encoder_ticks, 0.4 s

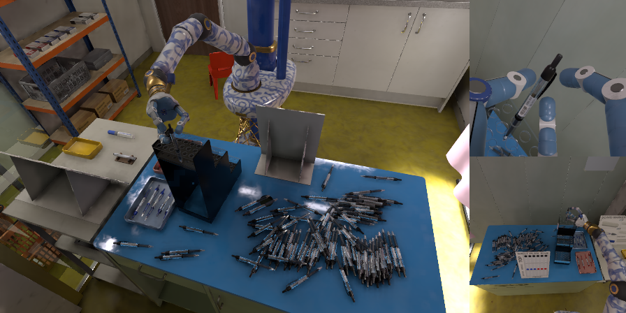R joints 21 45 30 62 84 39 -19, 816 117 402, 73 68 -1, 68 -73 1, 28, tips 0 -22 147, 19 11 146, -19 10 146. Torso joints 464. Base. Camera 1206 512 858, -60 -33 -73, -41 91 -7
2284,2556,2384,2759,3000,2486,1828,28,0,-22,147,19,11,146,-19,10,146,464,0,0,2048

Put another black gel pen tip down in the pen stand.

2341,2485,2396,2839,3019,2513,1823,27,0,-22,147,18,11,146,-19,11,147,464,0,0,2048
